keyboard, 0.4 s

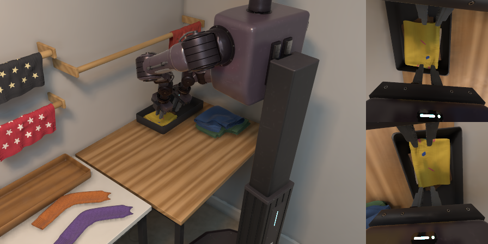R -15 934 1581, -29 94 20, -65 -35 68, 18. L -96 933 1502, -16 93 32, 65 35 -68, 18. Base. Camera 1822, 1 54 84, 100 -3 0

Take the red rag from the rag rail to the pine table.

R> d8 r32 w2 i3 q3 L> d5 r32 s14 i2 q4 j2
